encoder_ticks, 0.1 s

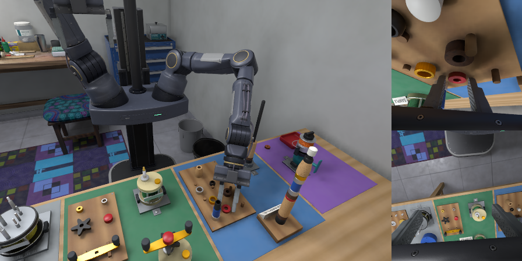R joints -29 5 0 84 -17 100 27, 364 -151 441, 0 0 -100, 0 100 0, 110. L joints 26 69 35 71 -58 21 -10, 704 167 25, 54 -36 -76, 56 83 0, 35. Torso joints 495. Base. Camera 1049 -100 583, -77 32 -56, 35 93 6
1723,2109,2048,2998,1850,3189,2353,110,2341,2836,2450,2852,1385,2291,1938,35,495,0,0,2048

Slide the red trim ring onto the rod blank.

1723,2109,2048,2998,1850,3189,2353,110,2342,2836,2451,2852,1386,2291,1938,0,495,0,0,2048
